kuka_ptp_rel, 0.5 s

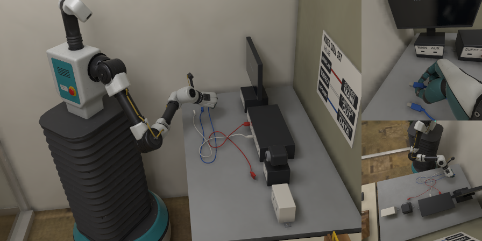R joints -10 34 119 6 -54 91, 473 -356 59, 54 40 -74, 59 -81 0, 3, tips 15 34 124, 16 59 125, 6 44 67, -10 41 60, -21 40 54. Torso joints 319. Base. Camera -962 -1409 1192, 62 54 -57, 61 -79 -10

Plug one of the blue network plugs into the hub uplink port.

PTP_REL {A1 -0.06, A2 0.24, A3 -0.17, A4 0.16, A5 0.24, A6 0.17}
GRIP(0.0)
SET_base({forward 4.1, left -11.9, turn_left -5.88})
